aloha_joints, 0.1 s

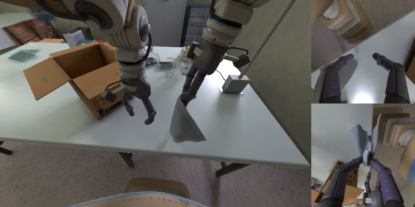R joints 138 11 -101 95 -69 45 7, 352 -58 1070, -1 21 -98, -100 8 3, 0, tips 0 -7 147, 0 10 148. L joints 137 5 -110 102 -62 48 71, 307 78 1000, -15 -1 -99, 49 87 -9, 47, tips 0 32 146, 0 -32 147. Torso joints 426. Head 5 48. Camera 107 7 1293, 66 6 -75, 9 -100 0
[2.383, 0.091, -1.916, 1.789, -1.077, 0.834, 1.238, 0.37, 0.000, 0.032, 0.146, 0.000, -0.032, 0.147, 2.406, 0.195, -1.763, 1.654, -1.200, 0.786, 0.129, 0.00, 0.000, -0.007, 0.147, 0.000, 0.010, 0.148, 0.426, 0.089, 0.838]

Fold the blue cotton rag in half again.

[2.405, 0.202, -1.856, 1.946, -1.013, 0.685, 1.373, 0.37, 0.000, 0.032, 0.146, 0.000, -0.032, 0.147, 2.448, 0.133, -1.869, 1.525, -1.230, 0.839, -0.036, 0.00, 0.000, 0.010, 0.139, 0.000, -0.013, 0.136, 0.426, 0.089, 0.838]
